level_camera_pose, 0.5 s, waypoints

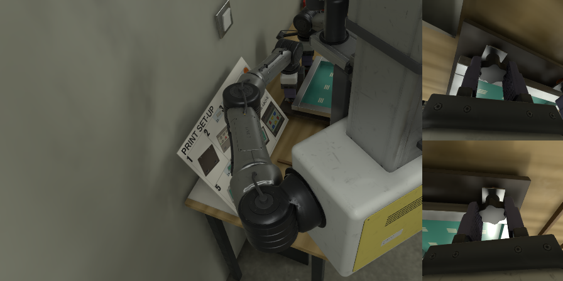R 181 958 1157, 0 100 0, 22 0 98, 35. L 97 957 998, 0 100 0, 22 0 97, 35. Base. Camera 1041, -15 75 64, 98 20 0
R545739539500600500522500598035 L524739499500600500522500597035 B500500500

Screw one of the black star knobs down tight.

R545739539500600500599500515026 L524739500500600500599500515024
